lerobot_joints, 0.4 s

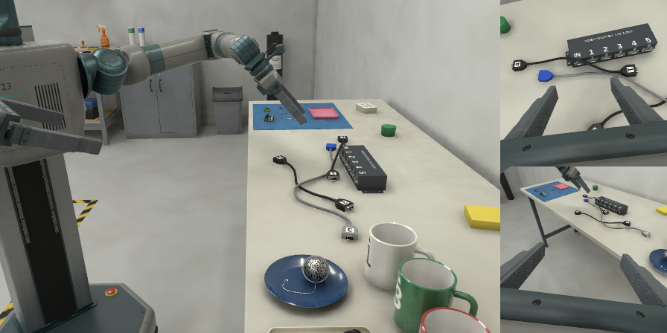R joints 62 33 -27 103 -67 85 -20, 567 -74 279, -9 90 -42, 99 2 -16, 128. L joints 48 98 -42 125 59 -78 -106, 500 642 153, 50 43 -76, 66 -75 1, 90. Torso joints 628. Camera 1267 -336 484, -66 65 -37, 71 71 -2
{"right_j1.pos": 62.1, "right_j2.pos": 33.0, "right_j3.pos": -26.9, "right_j4.pos": 103.2, "right_j5.pos": -67.4, "right_j6.pos": 84.6, "right_j7.pos": -19.6, "right_grip.pos": 100, "left_j1.pos": 47.5, "left_j2.pos": 98.0, "left_j3.pos": -42.1, "left_j4.pos": 124.7, "left_j5.pos": 58.6, "left_j6.pos": -78.0, "left_j7.pos": -106.0, "left_grip.pos": 70, "t1.pos": 627.5}

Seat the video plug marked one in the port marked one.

{"right_j1.pos": 62.1, "right_j2.pos": 33.1, "right_j3.pos": -26.8, "right_j4.pos": 103.3, "right_j5.pos": -67.2, "right_j6.pos": 84.6, "right_j7.pos": -19.6, "right_grip.pos": 100, "left_j1.pos": 53.7, "left_j2.pos": 71.7, "left_j3.pos": -36.9, "left_j4.pos": 97.3, "left_j5.pos": 54.3, "left_j6.pos": -108.5, "left_j7.pos": -95.1, "left_grip.pos": 70, "t1.pos": 627.5}
